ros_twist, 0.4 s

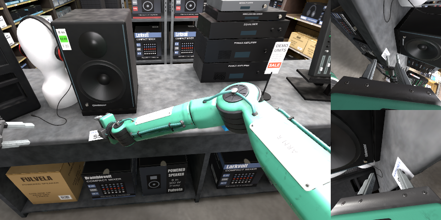R 728 218 42, 68 61 -41, -30 -28 -91, 60. L 603 414 133, 61 -55 -58, 43 -38 82, 50. Camera 141 -5 561, 79 -7 -61, -9 -100 0

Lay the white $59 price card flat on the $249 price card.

right_twist: {linear: {x: -0.022, y: -0.006, z: -0.002}, angular: {x: 0.00, y: -0.01, z: -0.24}}
right_gripper: {position: 0.061}
left_twist: {linear: {x: 0.000, y: 0.000, z: 0.000}, angular: {x: 0.00, y: 0.00, z: 0.00}}
left_gripper: {position: 0.050}
